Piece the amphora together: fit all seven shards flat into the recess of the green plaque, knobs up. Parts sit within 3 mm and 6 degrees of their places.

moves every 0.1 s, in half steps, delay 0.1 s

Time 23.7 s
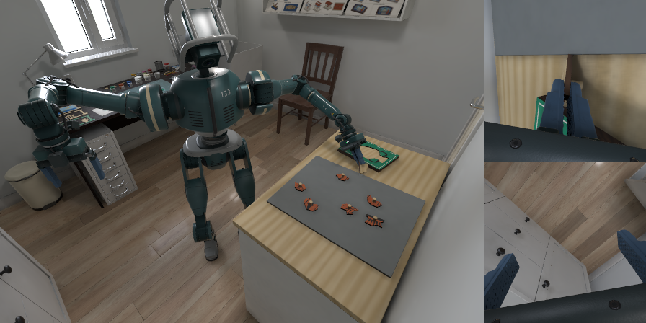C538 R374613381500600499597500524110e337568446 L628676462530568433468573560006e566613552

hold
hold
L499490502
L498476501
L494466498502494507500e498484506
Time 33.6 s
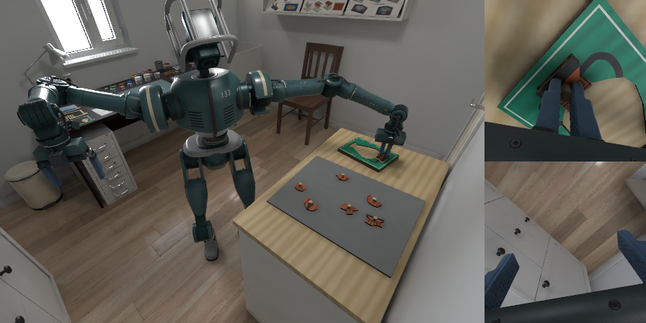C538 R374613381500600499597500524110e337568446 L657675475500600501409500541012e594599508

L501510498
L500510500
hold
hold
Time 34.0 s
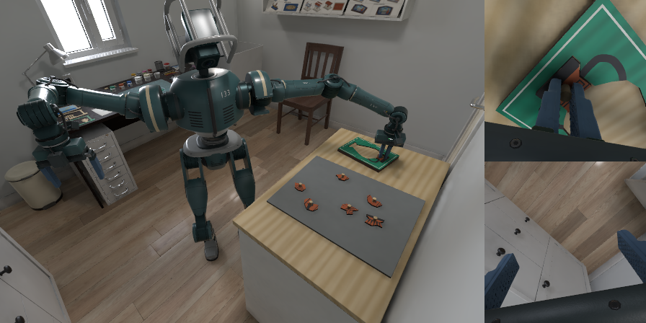C538 R374613381500600499597500524110e337568446 L658676475501600501409500541012e594600507

L500506500499502504500
L498502499496502505500
L498502501
hold
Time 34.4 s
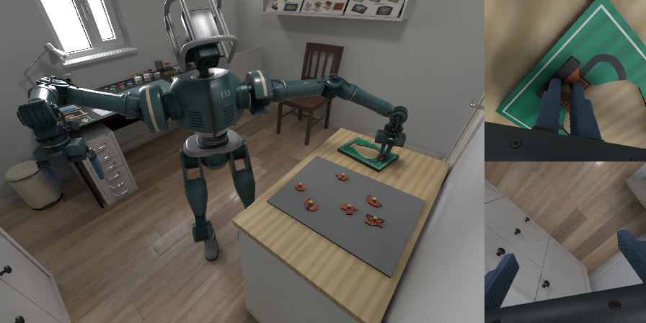C538 R374613381500600499597500524110e337568446 L657676475499600500409499542012e594600507

L500500500
hold
L501504498
L502506499
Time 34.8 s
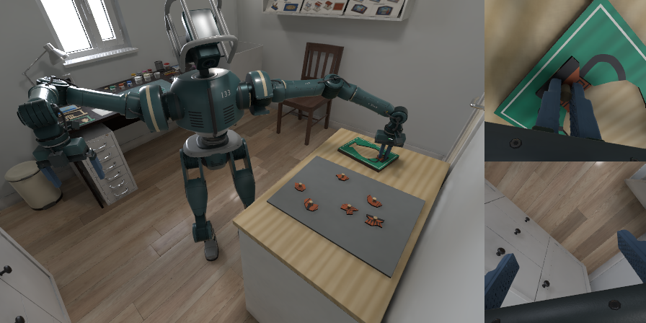C538 R374613381500600499597500524110e337568446 L657677475499600500409499542012e594600507

hold
hold
hold
L500500500
L500498500500500500514
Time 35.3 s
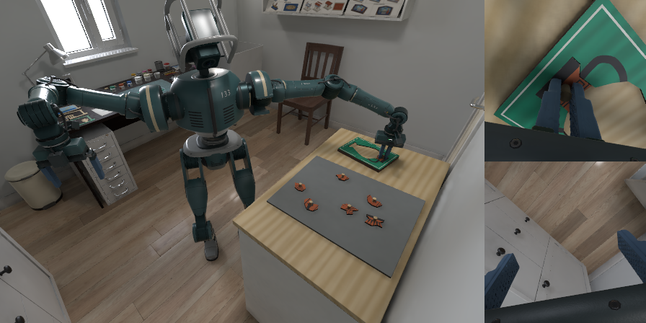C538 R374613381500600499597500524110e337568446 L658677475499600500409499542012e594600506

hold
hold
hold
L502498501
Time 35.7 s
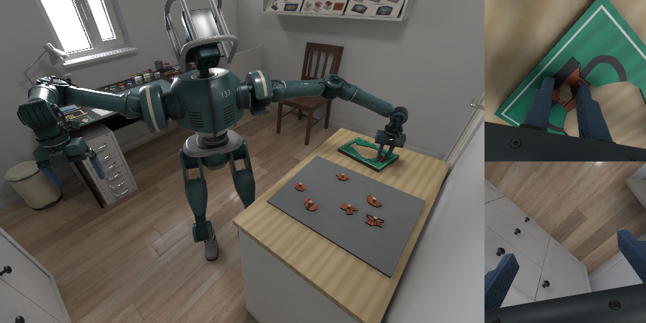C538 R374613381500600499597500524110e337568446 L658677475499600500409499542026e594600507

L502486501
L499474498
L494468490500502500500
L488470476500506500500
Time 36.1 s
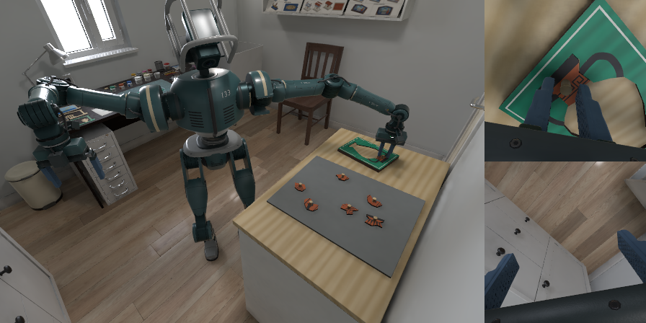C538 R375613381500600499597500524110e337568446 L658673475499600500409499542026e594599508

L475482454500510500500
L463490432500514500500
L453496415500518500500
L448498403500520500500
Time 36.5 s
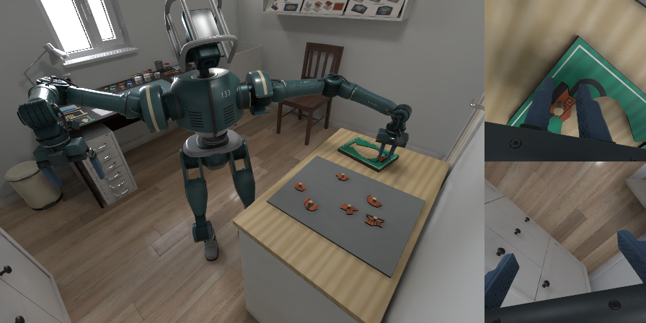C538 R375613381500600499597500524110e337568446 L651670463499600500413499549026e594599508

L447498398500522500500
L447498398500522500500
L447500398500522500500
L446500400498522499500
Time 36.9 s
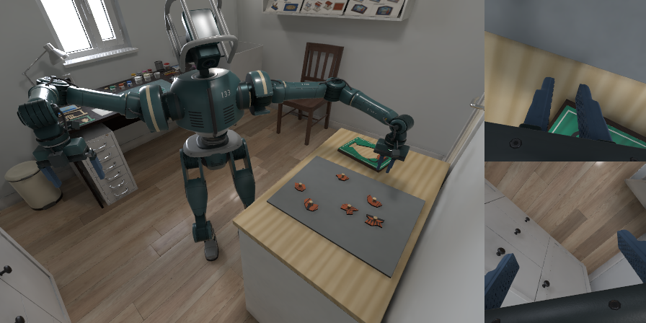C538 R375613381500600499597500524110e337568446 L640669441499600500422499563026e595601500

L444500400498522499500
L444500400500520500500
L447500398500520500500e491508425
L447500398500522500500e487506420
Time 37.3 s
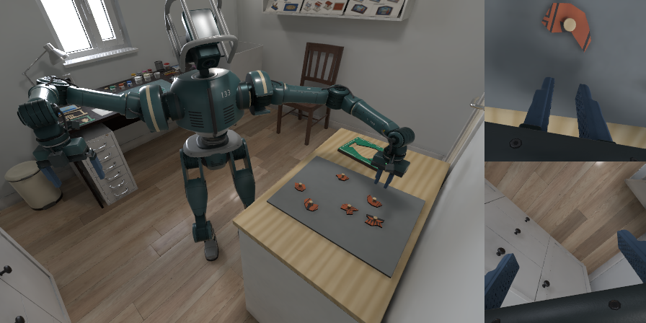C538 R375613381500600499597500524110e337568446 L628669419499600500433500574026e595604487

L446500400500522500500e482508414
L446502402500522500500e476508415
L452504410498520499500
L459508422499516498500
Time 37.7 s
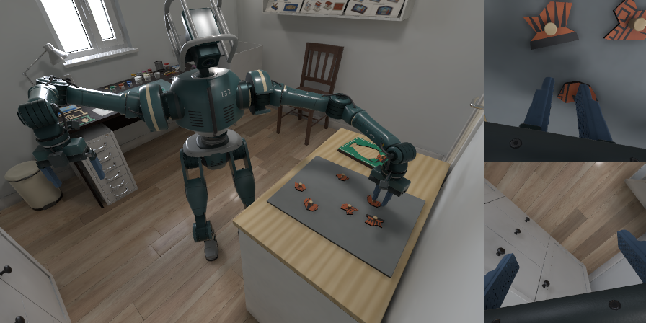C538 R375613381500600499597500524110e337568446 L617670398499600500446499584026e591605469

L472512445501510498500
L482514466500506500500
L492510485
hold
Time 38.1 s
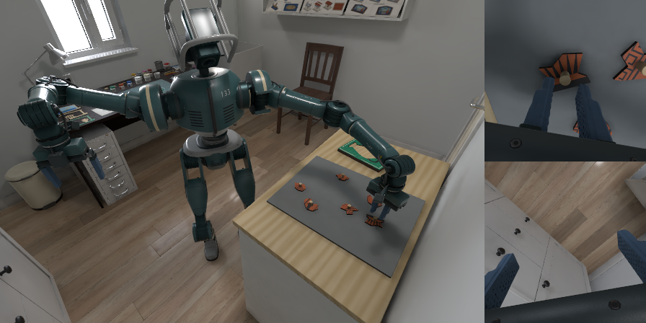C538 R374613381500600499597500524110e337568446 L612672387500600500452500588026e585607457

L500500500500502500500
hold
hold
L498518499
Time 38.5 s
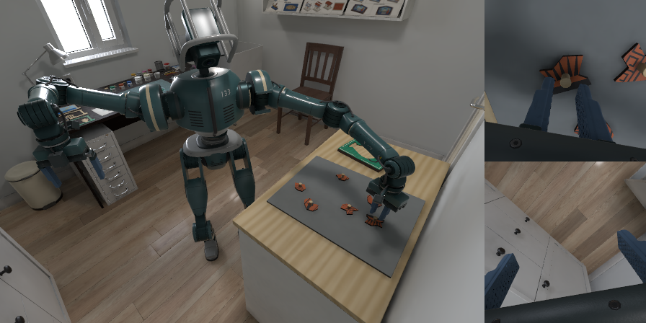C538 R375613381500600499597500524110e337568446 L612672387500600500453500588026e585607456

L498534499501500498500
L498536499
L500526500
L500514500
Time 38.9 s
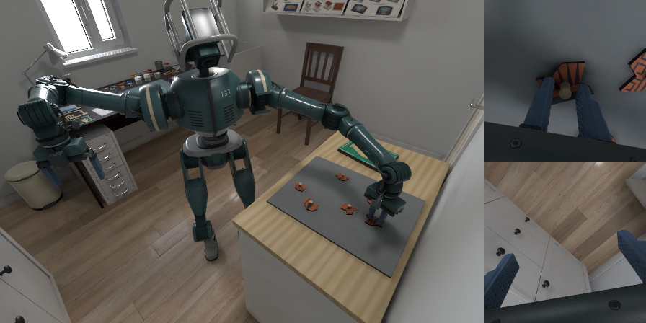C538 R375613381500600499597500524110e337568446 L611678387501600501453500588026e584609455

hold
hold
L500502500500500500475
hold
hold
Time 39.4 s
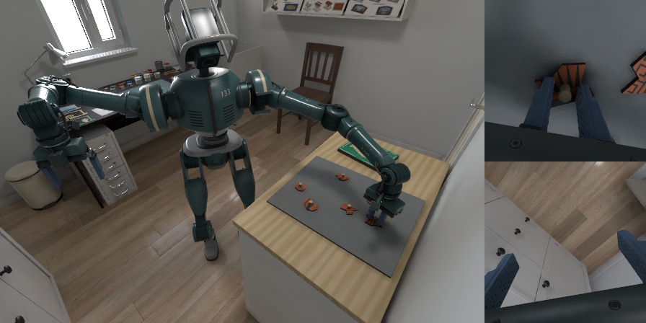C538 R374613381500600499597500524110e337568446 L611679387501600501453500588024e584610455

hold
hold
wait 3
L500492500
L501480502
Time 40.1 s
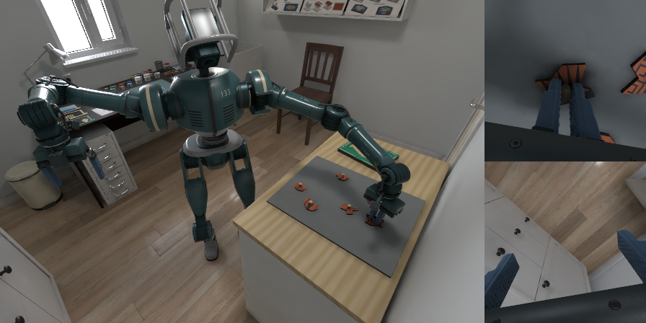C538 R374613381500600499597500524110e337568446 L611679387501600501453500588012e584610455

L503468511500496500500
L507464529500490500500
L514460556500484500500
L520460580499478502500
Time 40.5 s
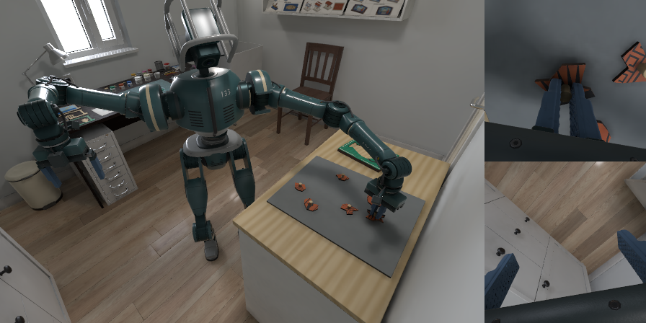C538 R374613381500600499597500524110e337568446 L612673390501600501450500587012e586607459

L522470601499472502500
L525480615502466501500
L527492619502464501500
L527498619499466502500
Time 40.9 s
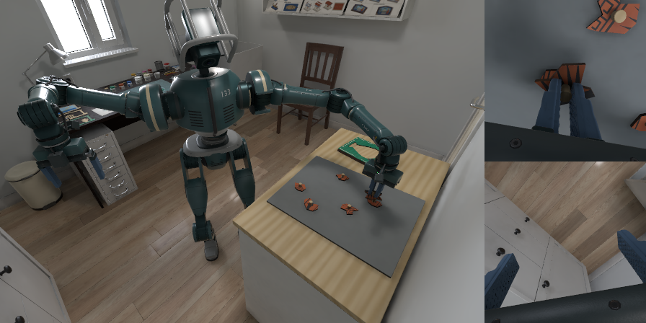C538 R375613381500600499597500524110e337568446 L616667411501600501434500575012e594603481

L527500619500466500500
L527500619500466500500
L525500619502466501500
L525500619501466502500e481480592
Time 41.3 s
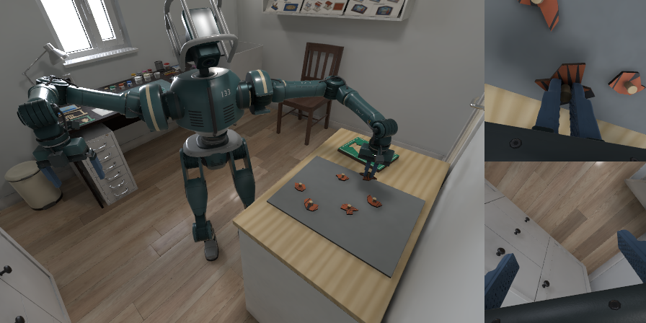C538 R375613381500600499597500524110e337568446 L622666437501600500417501555012e594599505

L527500619499466502500e476486589
L527500619500466500500
L527500619500466500500
L527502619500464500500
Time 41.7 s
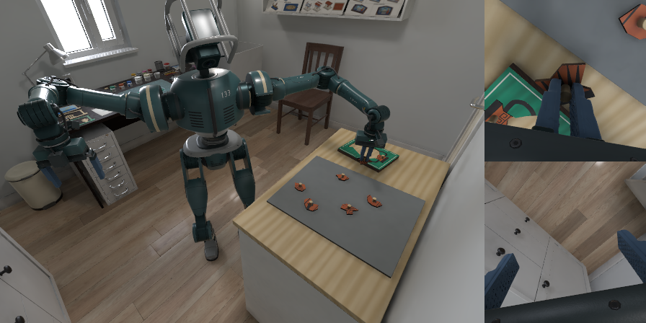C538 R375613381500600499597500524110e337568446 L628666462500600500405500532012e589594524

L527500619500464500500
L526500617502466501500e465486553
L525504606502470501500e470492542
L521508591500474500500e474498534
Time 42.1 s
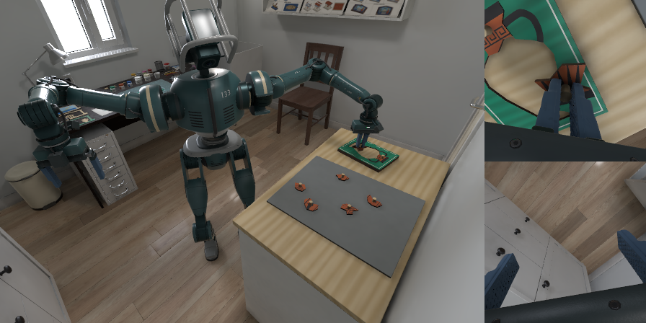C538 R375613381500600499597500524110e337568446 L633666488500600500400500506012e581590537

L516512564501482498500
L508516539501490498500
L504522516500496500500
L503526505
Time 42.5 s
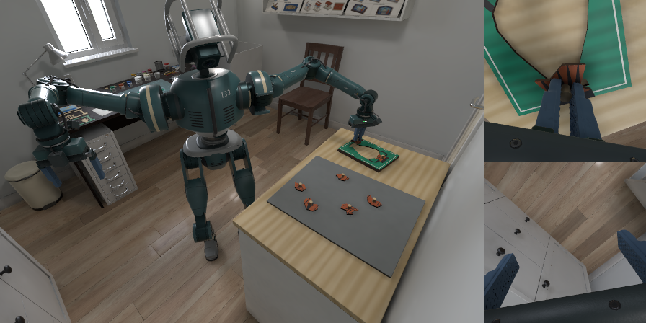C538 R374613381500600499597500524110e337568446 L636669503501600500400501492012e577590542

L501526498
L500522500
L500512500
hold
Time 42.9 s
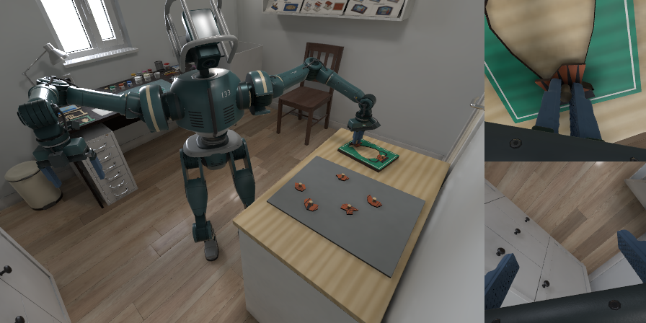C538 R375613381500600499597500524110e337568446 L637674504500600500400500491012e578591541

hold
L498504499
L498508499501498502500
L498510499
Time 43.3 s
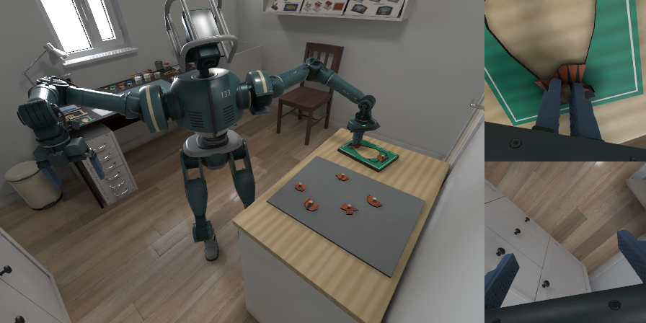C538 R374613381500600499597500524110e337568446 L636675504500600500400500491012e578591541

L498512499
L498510501
L499506502
hold
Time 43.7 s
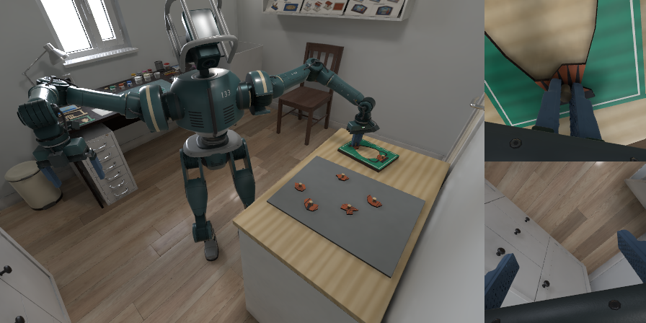C538 R375613381500600499597500524110e337568446 L636677504499600501400500491012e579591540

hold
hold
L500498500500500500514
hold
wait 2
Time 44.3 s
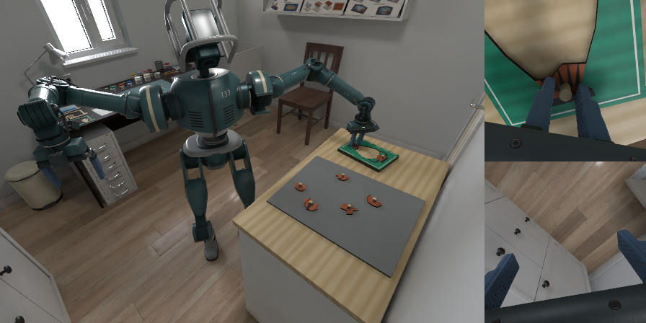C538 R375613381500600499597500524110e337568446 L636677504500600501400500491026e579591540

L500498500
L500486500
L498474499
L492468490500506500500
L486470475500512500500e494496507
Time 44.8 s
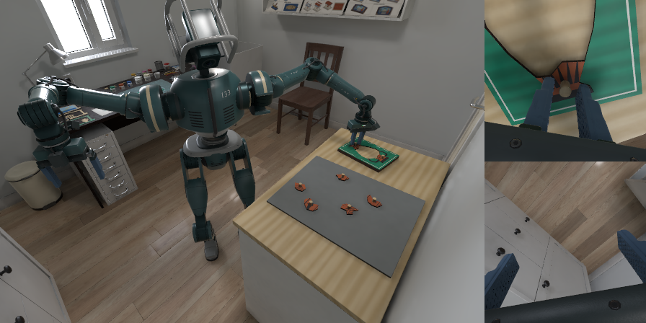C538 R375613381500600499597500524110e337568446 L636674504500600501400500491026e578590541

L472482451500520500500e500502500
L459492431500530500500
L446496410500540500500
L441496399500544500500
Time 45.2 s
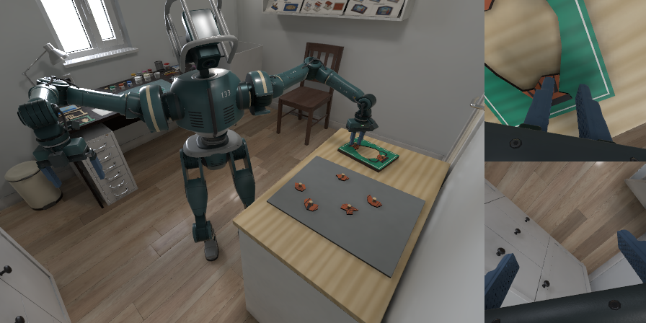C538 R375613381500600499597500524110e337568446 L630670494500600501400500506026e578590541

L437498396500546500500
L437500396499546502500
L437500396498546501500e529518454
L437502396498544499500e531524446
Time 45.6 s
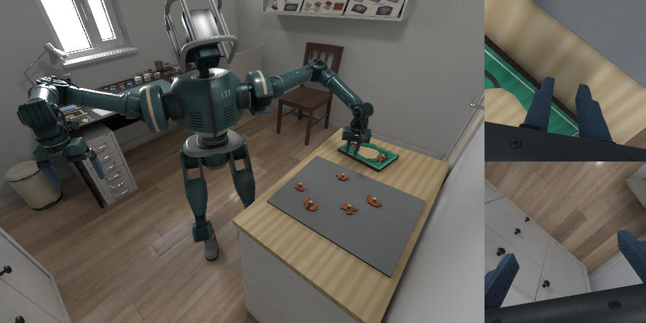C538 R374613381500600499597500524110e337568446 L617670472500600501408500539026e584590534

L443502406500540500500
L452506418500534500500
L466512443500524500500
L478514465498516501500
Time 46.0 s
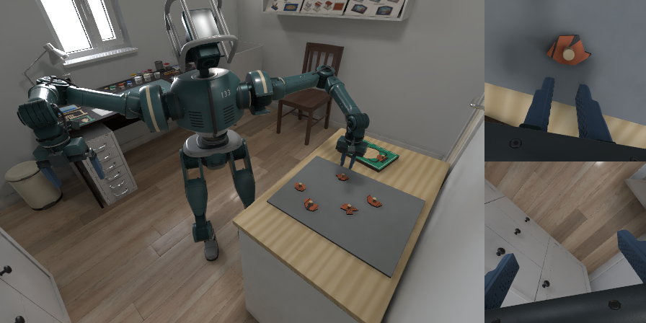C538 R375613381500600499597500524110e337568446 L605670451500600501424500564026e590595521

L492508485
L497502497500502500500
L500500500
hold
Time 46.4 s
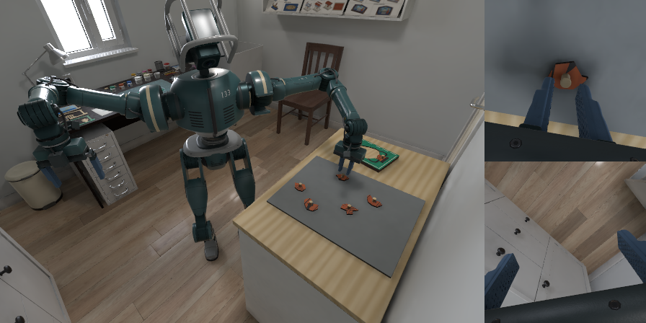C538 R375613381500600499597500524110e337568446 L602672447500600500429500570026e591596518

hold
hold
L500518500
L498536499502500501500
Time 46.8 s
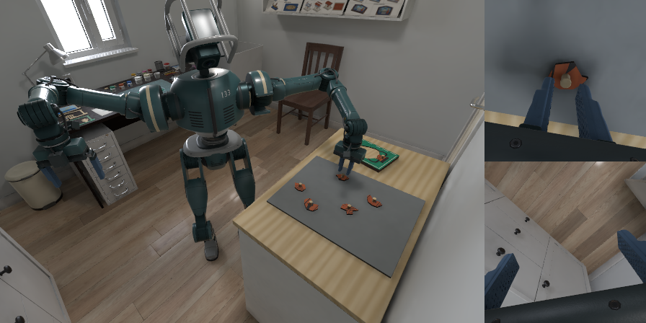C538 R374613381500600499597500524110e337568446 L602672447500600500429500570026e591596517

L498538499
L500526500
L500512500
L500504500
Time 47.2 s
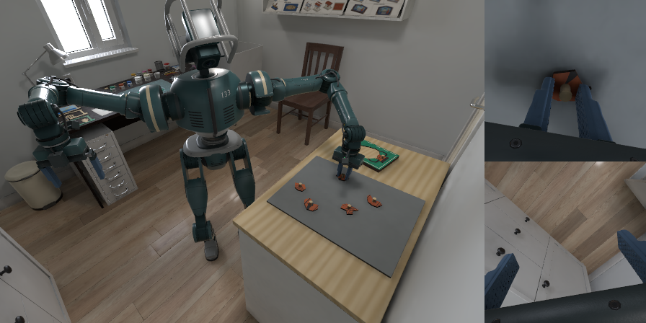C538 R375613381500600499597500524110e337568446 L602679447500600501429499570025e592597515

hold
L500502500501500502475
hold
L498502501500500500500
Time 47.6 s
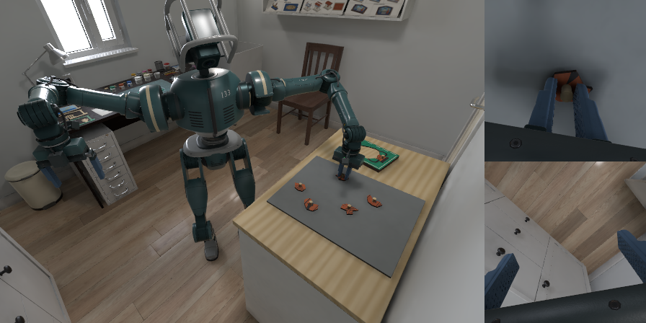C538 R374613381500600499597500524110e337568446 L602679446499600501429499570016e592597515

L499504502
hold
hold
L499492502
L499480502502498501500
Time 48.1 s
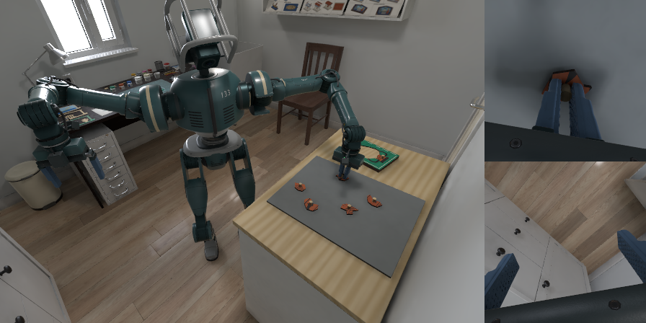C538 R374613381500600499597500524110e337568446 L602679446500600501429499570011e592597515

L505470504500490500500
L511464507500480500500
L519462515500462500500
L527464524500444500500
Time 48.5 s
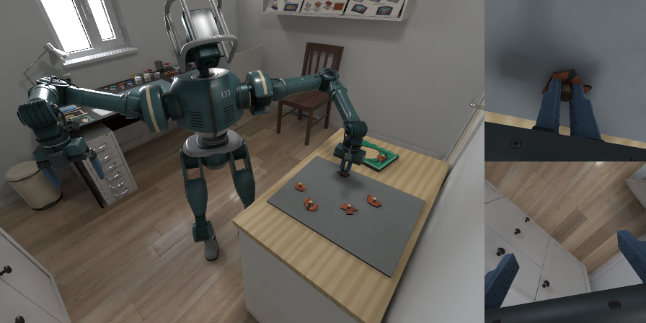C538 R374613381500600499597500524110e337568446 L603673448500600501423499564011e591596517

L535472530500426500500
L540480534500418500500e491498525
L540490536502414499500e492502521
L540498536501414498500
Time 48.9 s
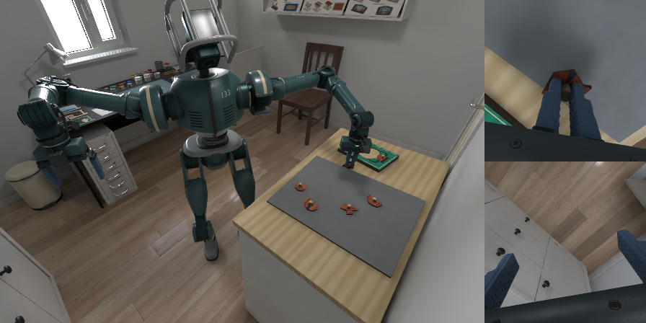C538 R374613381500600499597500524110e337568446 L610667454499600501402499518011e589594523

L540502536501414498500
L540500536500414500500
L540500534500414500500
L542500534501414498500
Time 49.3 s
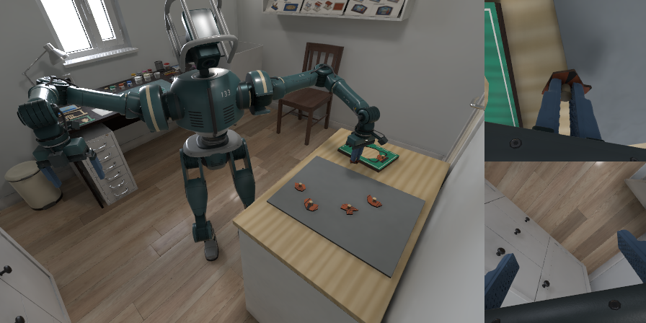C538 R374613381500600499597500524110e337568446 L619667462499600501411500455011e588593526

L542500536502414499500e495500509
L540500536500414500500e495502509
L540500534501414498500e496500507
L540500536501414498500e499500504
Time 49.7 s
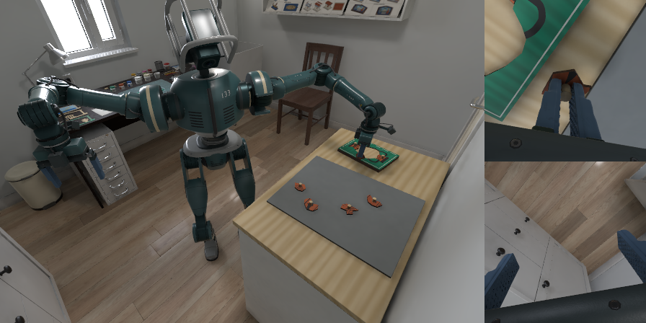C538 R375613381500600499597500524110e337568446 L628667469499600501456500410011e587593528

L540500536501414498500e499500502
L540500534500416500500e500502500
L537504531500422500500
L530508527500434500500
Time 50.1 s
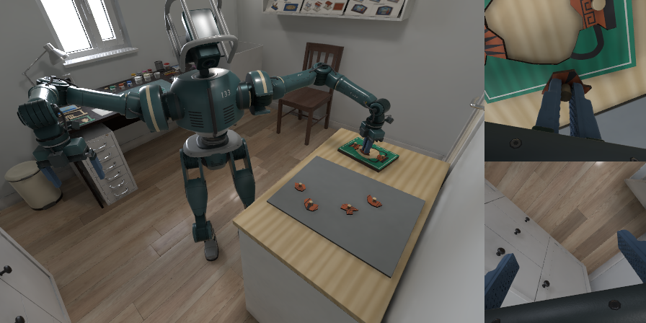C538 R375613381500600499597500524110e337568446 L636667477500600501519501402011e587593529

L521512520502454499500
L514516510501472498500
L505522504500486500500
L501526502
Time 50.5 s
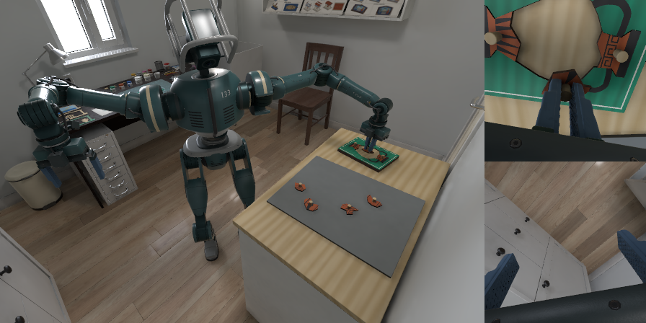C538 R374613381500600499597500524110e337568446 L641669481500600501553501415011e587593527

L500526500
L500522500
L500512500
L500504500
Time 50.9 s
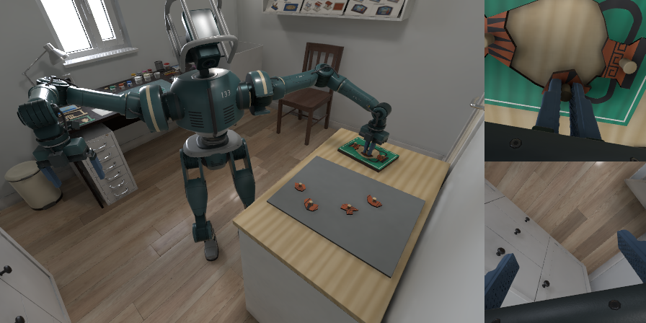C538 R375613381500600499597500524110e337568446 L642675481499600501555501416011e588594526

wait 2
L500502500
L500504500498500499500
L500508500
L500510500
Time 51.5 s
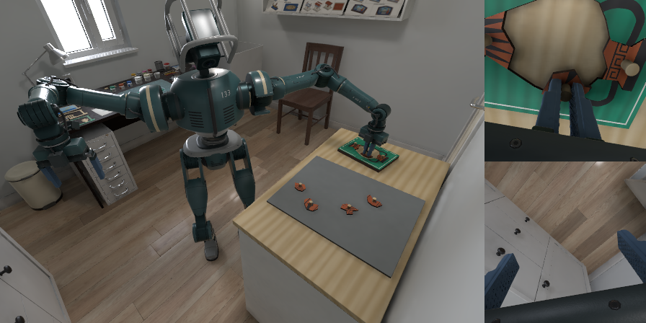C538 R375613381500600499597500524110e337568446 L642676481500600501555501416011e588594526

L499510498
L499508498
hold
hold
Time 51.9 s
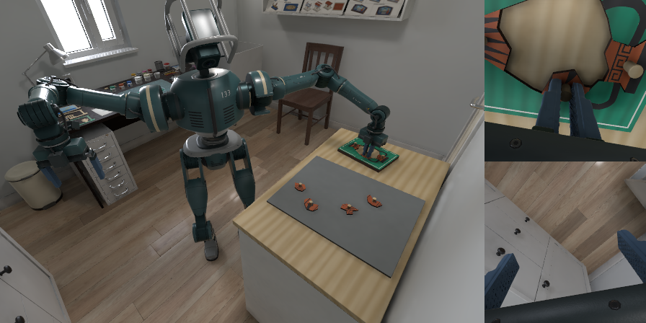C538 R374613381500600499597500524110e337568446 L641677481500600501555501416011e588594525

L500500500
L500498500499500502514
hold
hold
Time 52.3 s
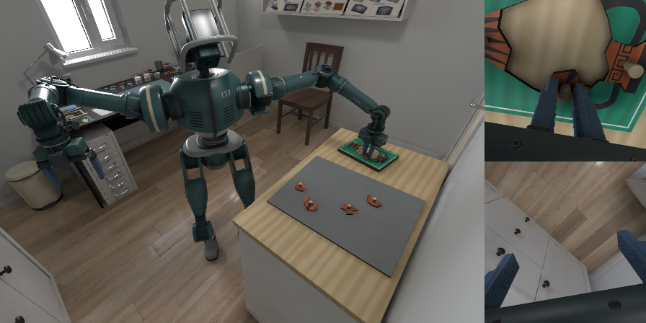C538 R375613381500600499597500524110e337568446 L641677481499600500555501416022e588594525

hold
L500498500
L500486500
L499474498
L497468489
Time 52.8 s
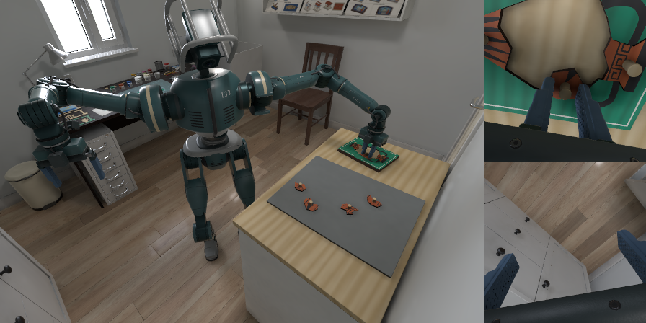C538 R375613381500600499597500524110e337568446 L641676481499600500555501416025e588594525

L492470475
L485480450500502500500
L477492425501504498500
L471498407500504500500
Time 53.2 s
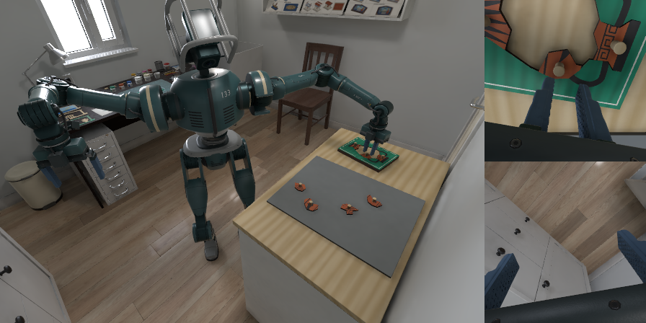C538 R374613381500600499597500524110e337568446 L640670475499600500554501416025e588593525

L468498396500504500500
L467498392500504500500
L466500389500504500500
L466500389500504500500
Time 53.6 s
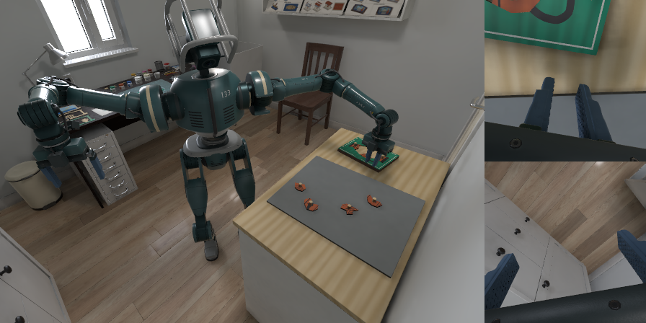C538 R375613381500600499597500524110e337568446 L633670454500600501552501414025e592597513

L466500391498504499500
L467498392498504499500e507514421
L469500394500504500500
L471502401
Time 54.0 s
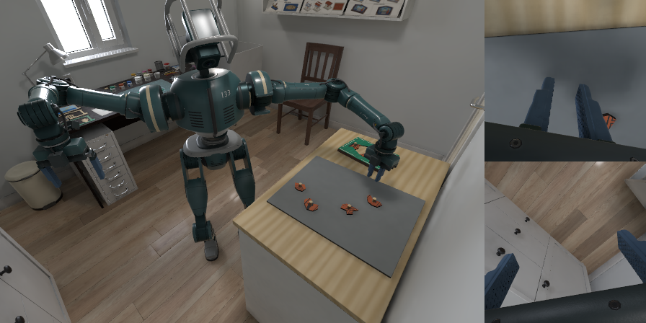C538 R375613381500600499597500524110e337568446 L626670430500600500549500413025e595601496

L473508416500502500500
L481512441498502499500
L489514464
L496510484
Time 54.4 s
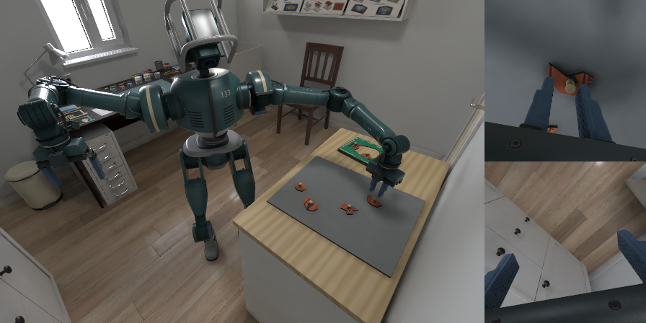C538 R374613381500600499597500524110e337568446 L621671412500600500548500412025e594604480

hold
hold
hold
L499518502500502500500
L499534502502502501500
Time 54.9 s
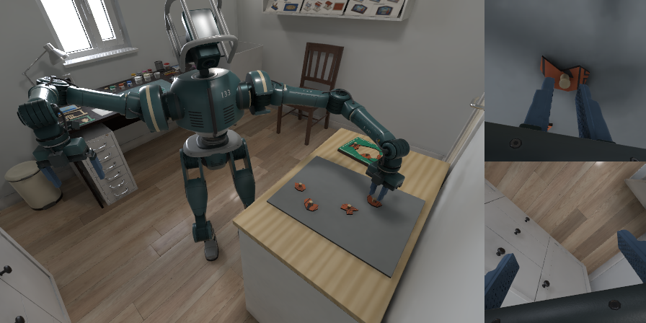C538 R375613381500600499597500524110e337568446 L620672410500600500547500412025e593605479

L499536502
L500526500
L500514500
hold
